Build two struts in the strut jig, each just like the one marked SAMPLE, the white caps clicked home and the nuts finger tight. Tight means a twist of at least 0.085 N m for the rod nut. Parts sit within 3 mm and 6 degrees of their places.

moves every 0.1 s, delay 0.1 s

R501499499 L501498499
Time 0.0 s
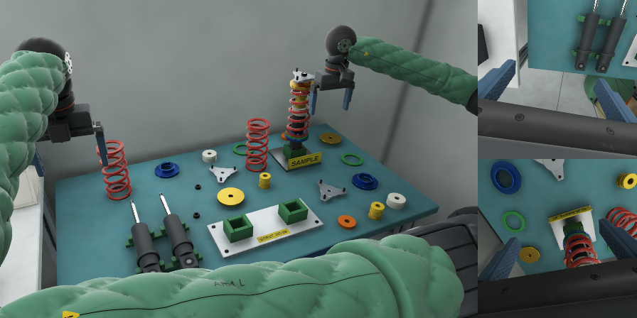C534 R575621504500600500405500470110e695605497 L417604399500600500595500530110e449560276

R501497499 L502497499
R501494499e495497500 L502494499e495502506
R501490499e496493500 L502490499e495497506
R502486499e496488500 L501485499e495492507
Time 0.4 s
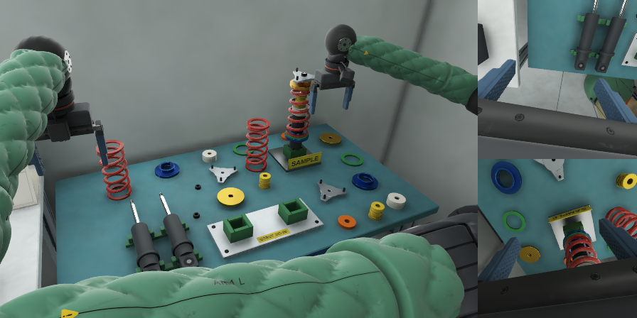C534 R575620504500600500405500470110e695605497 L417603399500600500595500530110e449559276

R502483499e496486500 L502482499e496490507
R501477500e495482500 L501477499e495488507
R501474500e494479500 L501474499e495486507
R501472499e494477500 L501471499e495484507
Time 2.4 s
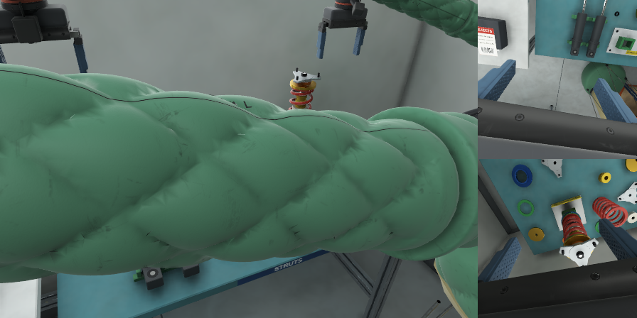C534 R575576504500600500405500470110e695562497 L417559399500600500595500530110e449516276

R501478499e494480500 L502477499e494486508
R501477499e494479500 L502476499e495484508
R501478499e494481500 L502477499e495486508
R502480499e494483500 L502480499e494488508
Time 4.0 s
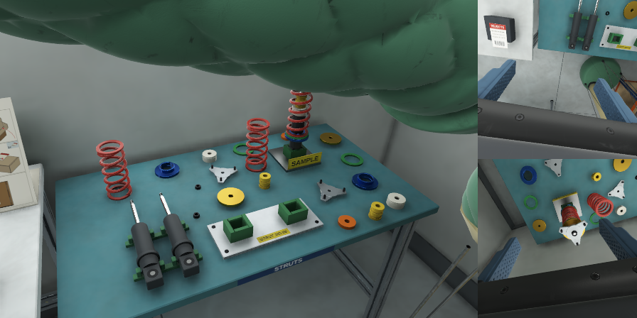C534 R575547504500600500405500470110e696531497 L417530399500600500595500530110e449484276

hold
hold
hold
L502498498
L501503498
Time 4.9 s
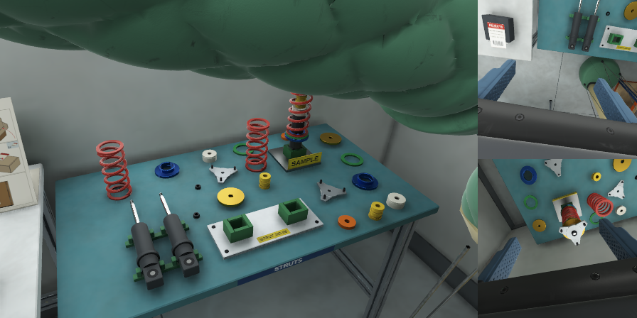C534 R575546504500600500405500470110e696531497 L417534398501600500595499531110e449486275

L497538497499496497500e489527509
L498544498498496497500e488531510
L500550499498496498500e487536512
L502556501498496498500e487538513
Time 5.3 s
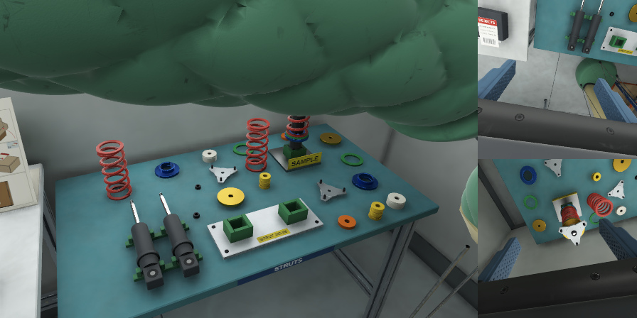C534 R575546504500600500405500470110e696530497 L415550398505600498593496536110e447493276

L505558502498497497500e487538516
L508561502497497497500e488536517
L512564504496497498500e488538519
L515565505496498498500e488538522
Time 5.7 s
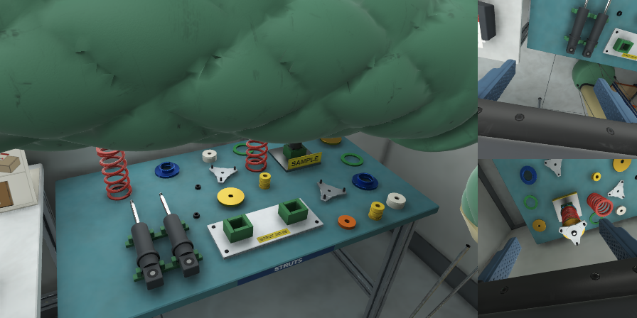C534 R575546504500600500405500470110e696530497 L416576399510599495591493541110e443505279

L517563506497499498500e489535522
L520562505496499498500e489533524
L522559505496499499500e491531527
L524557506496500499500
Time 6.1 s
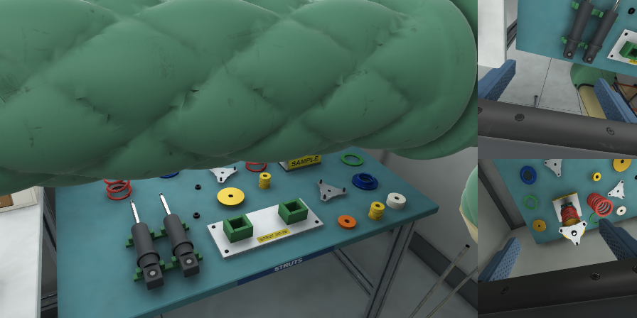C534 R575546504500600500405500470110e696530497 L423607402514598488589493544110e439520288

L524552505497501500500
Re493501501 L523548505497502500500e493524527
R502498499 L523544503497502501500e493522527
L521537503497502501500e494518527
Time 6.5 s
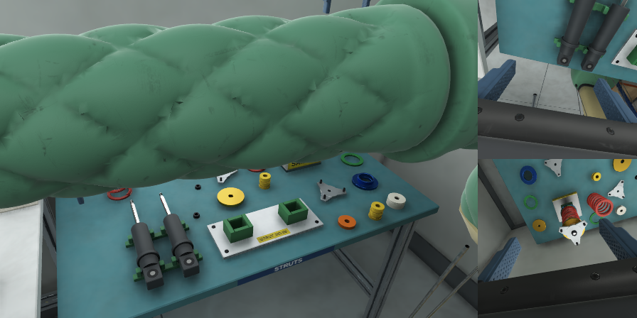C534 R575546504500600500405500470110e696531497 L432627404514598484590494543110e437527294

L519533502497502501500e494515527
L517528502497502501500
L516526500
L514521500498502501500
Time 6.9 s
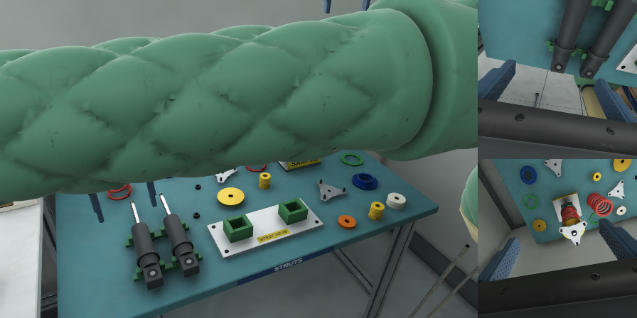C534 R575546504500600500405500470110e696531497 L439642405512597479591497541110e436532302

L510515499e497505518
L508510500499501501500
L505505499
hold
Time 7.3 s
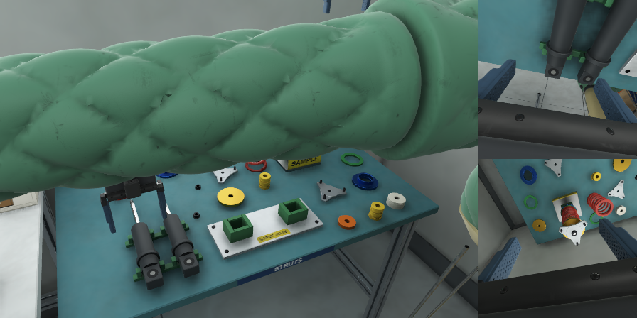C534 R575546504500600500405500470110e696531497 L443650405511597477592499539110e435533307

hold
hold
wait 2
L502497499
L502496499
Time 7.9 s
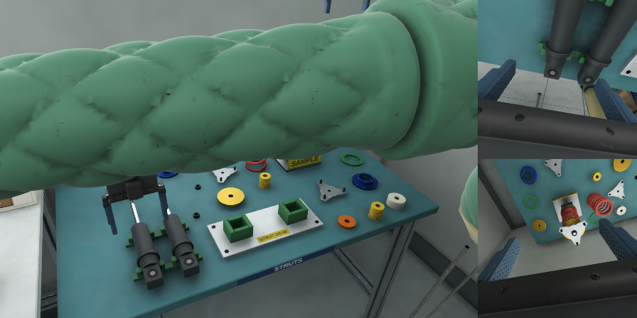C534 R575546504500600500405500470110e695531497 L444650405511597476592500539110e435534307

hold
hold
hold
L501506499500500500462
L501515499
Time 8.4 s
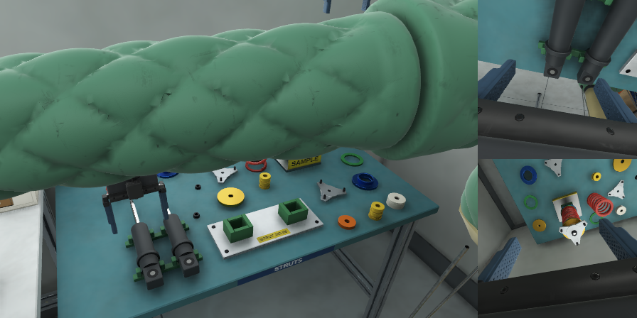C534 R575546504500600500405500470110e695531497 L444650405511597476592500539110e435533307

L502525499
L502529500
L501525500500500501500
L501518499
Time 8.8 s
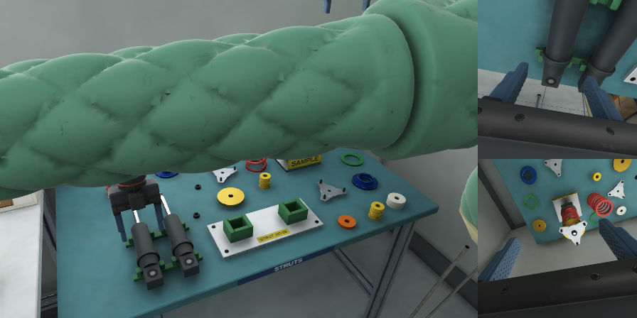C534 R575546504500600500405500470110e695531497 L444660405511596476592499539072e435537311

L501508499
L501501499
hold
hold
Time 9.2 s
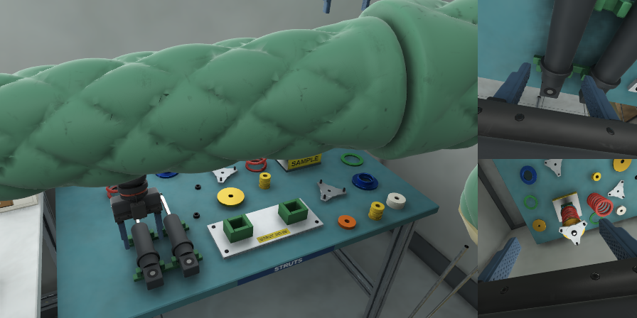C534 R575546504500600500405500470110e696531497 L444665405510597476592500539072e435538314

L501506501
L500515502
L499525503500501500500
L499530504
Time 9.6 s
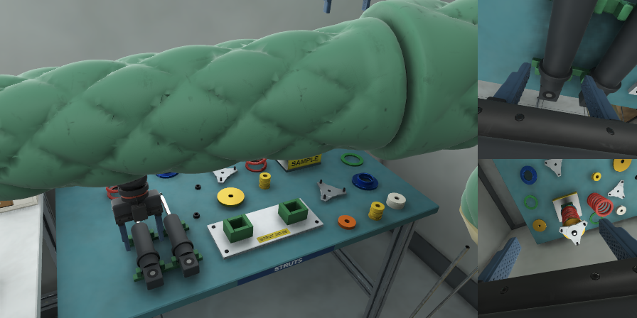C534 R575546504500600500405500470110e695531497 L444668405510597476592500539072e435540315

L500525504
L500518502
L500509501
L501506500
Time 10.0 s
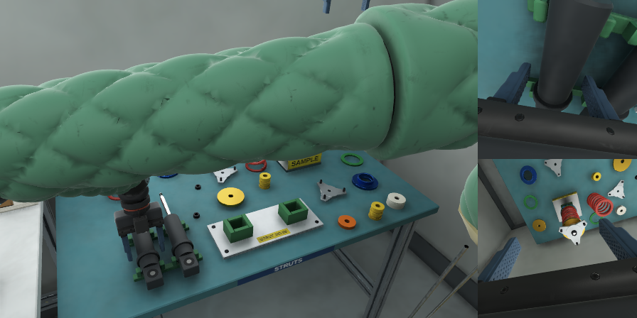C534 R575546504500600500405500470110e695531497 L443680407510596476592500538072e435545322

hold
hold
hold
L501498500500500500460
L501498500500500500460
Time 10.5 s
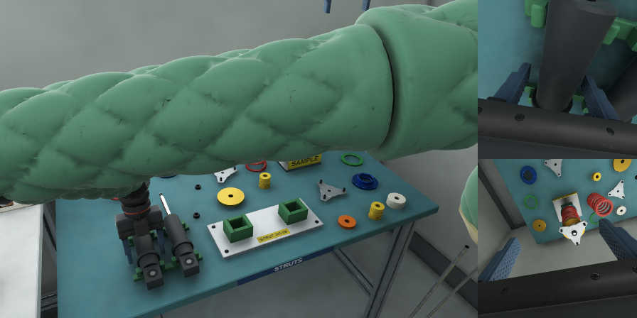C534 R575546504500600500405500470110e695531497 L443681407510597476592500538072e435546323

L501498499500500500460
L501498499500500500460
L501498499500500500460
L501498499500500500490
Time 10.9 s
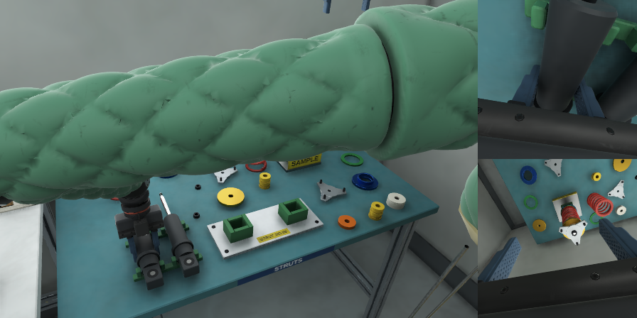C534 R575546504500600500405500470110e695531497 L443681407510597476592500538045e435546323

L501498499500500500490
L501498499500500500490
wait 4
L501486499
L502472499
L503453502502500501500e498482489
L507439504505500502500
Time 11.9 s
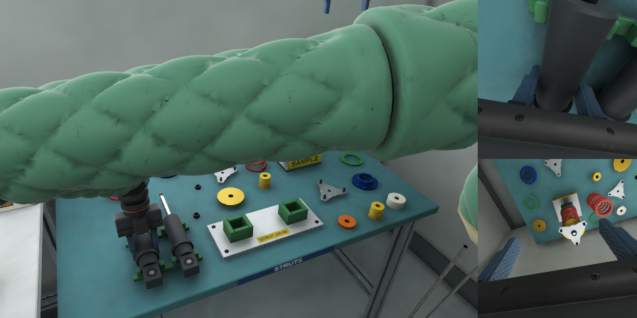C534 R575546504500600500405500470110e695531497 L443678407510596476592500538045e435544320

L514445508510500505500
L521461510515500507500
L524474512517500507500
L523478512517500507500
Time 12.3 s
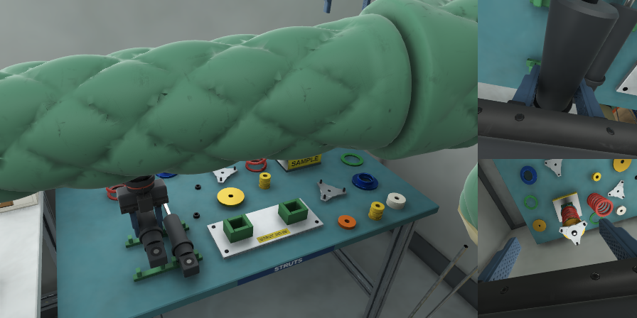C534 R576546504500600500405500470110e696531497 L448659410504599490592500538045e435535309

L523479512518500507500
L524478512518500508500
L524478511518500508500
L526478512518500508500
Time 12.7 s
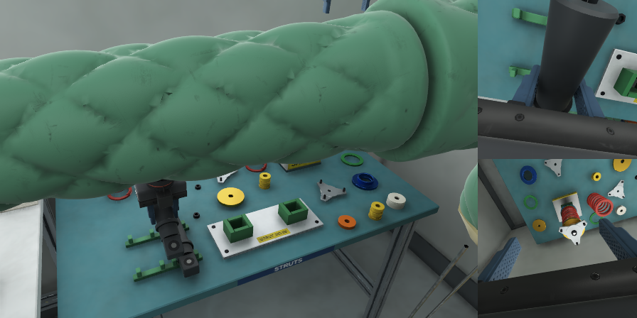C534 R575546504500600500405500470110e696531497 L457653415493599515592500539045e436532300

L526480511518500507500
L526482511518500507500
L527483511518500508500
L527484511518500508500
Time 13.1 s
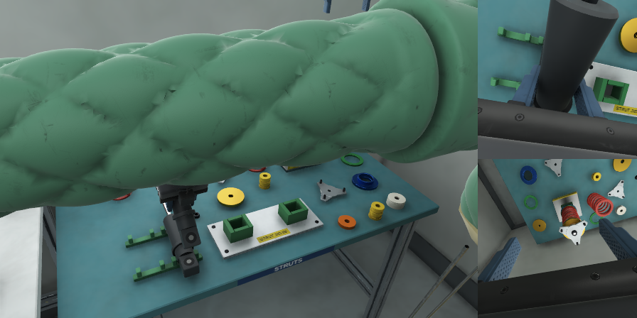C534 R575546504500600500405500470110e696531497 L467646420483590540592500539045e437531296

L528485511518500507500
L528486511517500507500
L529487511517500508500
L530489511518501508500
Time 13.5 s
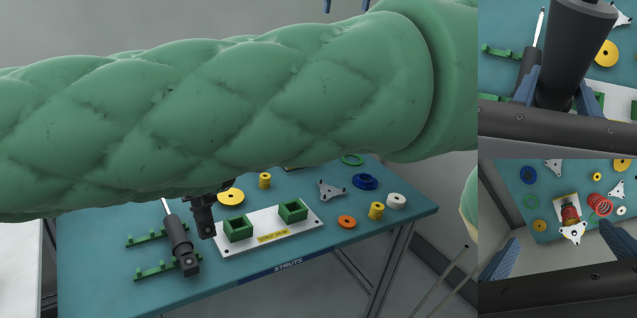C534 R575546504500600500405500470110e696531497 L477642425474574562592500539045e437534299

L530490511518501508500
L530491511518500508500e499525530
L530492510518500508500e501528534
L530493510518500508500
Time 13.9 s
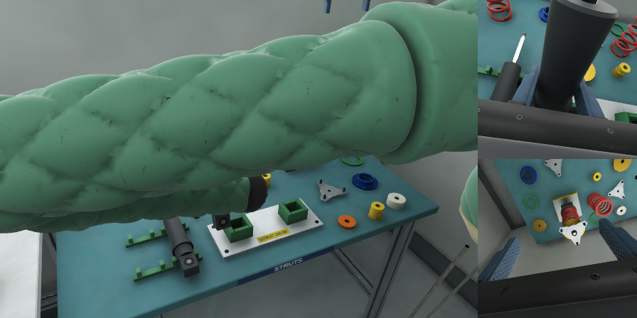C534 R575546504500600500405500470110e696531497 L489639430466552578592500539045e436543308

L527499508516500507500
L524503507514500506500
L515507503508500503500
L508508500
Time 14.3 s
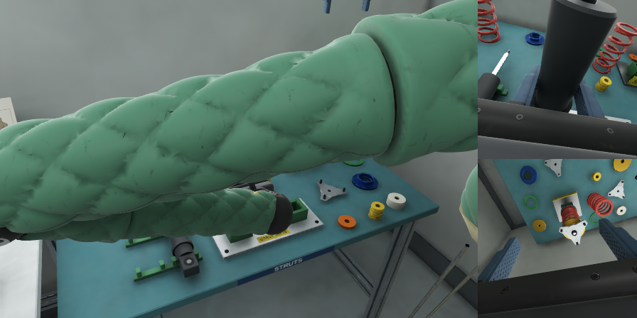C534 R575546504500600500405500470110e695531497 L499640434462529588592500539045e438556319

L502504499
hold
hold
hold
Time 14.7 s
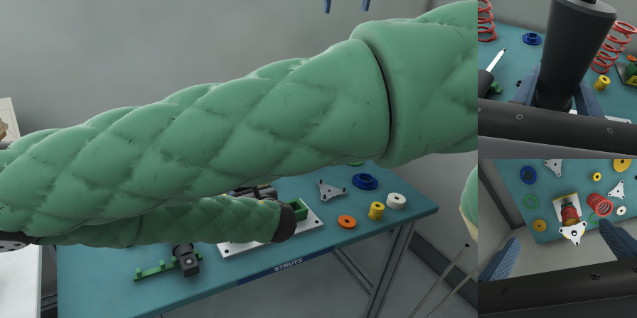C534 R575546504500600500405500470110e695531497 L501643434462527589592500539045e438559322

hold
L501498499501500501500
L501500499
L502502498501501501500
L502501499
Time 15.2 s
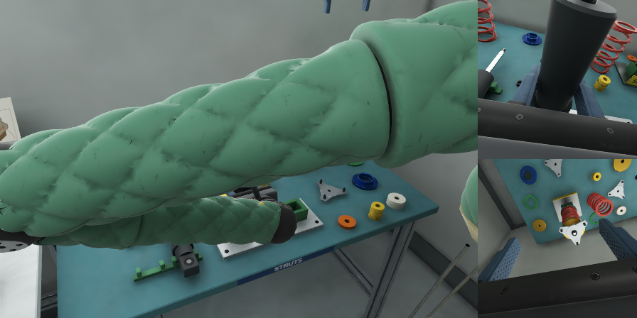C534 R575546504500600500405500470110e695531497 L501644434462526589592500539045e439560322

L501502499
L501501499
L501501498
L502502498
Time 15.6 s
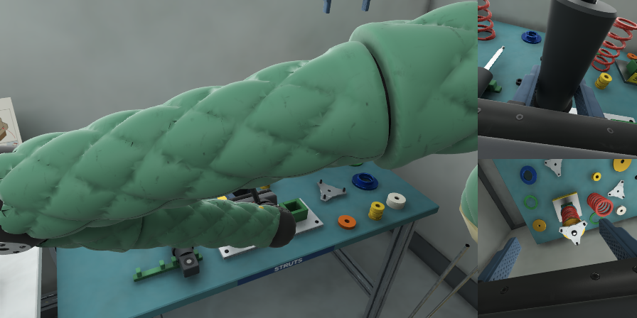C534 R575546504500600500405500470110e695531497 L501646434463526589592500539045e439561322

L502502499
L502502499
L501501499
L501501498
